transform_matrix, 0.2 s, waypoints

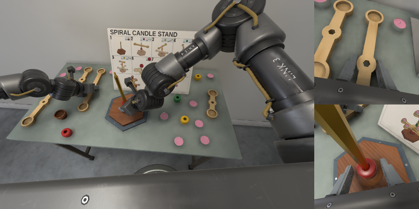R 458 121 797, 44 56 -71, 79 -62 0, 58. L 617 330 757, 70 -9 -70, -13 -99 0, 41. Base. Head -4 55. Camera 122 -4 1269, 57 -3 -82, -6 -100 0
right matrix: 0.439 0.785 0.436 0.458 0.555 -0.619 0.556 0.121 0.706 -0.002 -0.708 0.797; gripper: 0.058
left matrix: 0.698 -0.134 0.703 0.617 -0.095 -0.991 -0.094 0.330 0.710 -0.001 -0.705 0.757; gripper: 0.041
base: 0.000 0.000 0.000
head: -0.061 0.967

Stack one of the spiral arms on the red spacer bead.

right matrix: 0.439 0.785 0.436 0.458 0.556 -0.619 0.555 0.121 0.706 -0.001 -0.709 0.798
left matrix: 0.698 -0.131 0.704 0.616 -0.094 -0.991 -0.092 0.331 0.710 -0.002 -0.704 0.758; gripper: 0.001
head: -0.058 0.966
